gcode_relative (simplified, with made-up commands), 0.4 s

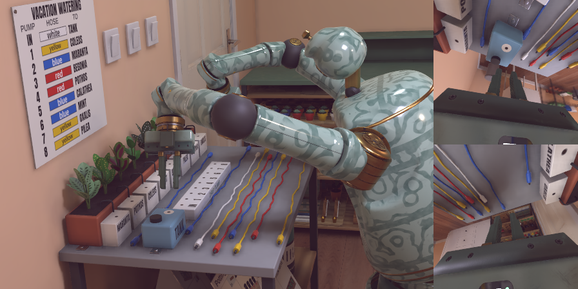R 587 -289 132, -9 -49 -87, 99 -17 -1, 19. L 589 288 134, -9 50 -86, -98 -18 0, 19. Base. Camera 106 1557 632, 26 -92 -29, -96 -26 -6

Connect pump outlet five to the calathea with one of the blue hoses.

T1 G91 G1 X8.7 Y3.7 Z-9.5 A0.0 B-1.0 C1.0 S19.3
T2 G91 G1 X8.9 Y-16.3 Z-1.5 A-0.5 B-1.0 C-1.0 S19.0
